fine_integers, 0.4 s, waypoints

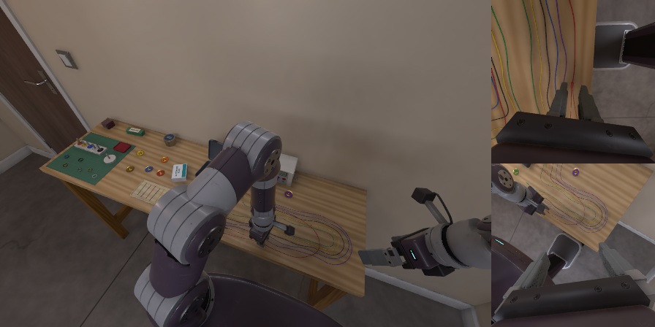R 294 -193 319, 19 33 -93, 66 -74 -13, 94. L 337 84 40, -1 -7 -100, -98 21 -1, 24. Base. Head 21 48. Camera 15 27 807, 62 24 -74, 36 -93 0
29379,-19330,31932,-26835,-9897,-4276,9400,33716,8396,3963,19422,-24058,741,2355,0,0,0,3666,8370

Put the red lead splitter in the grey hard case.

29433,-19196,31970,-26830,-9899,-4289,9400,33601,8138,3963,19322,-24111,765,2355,16,-57,3,3662,8370
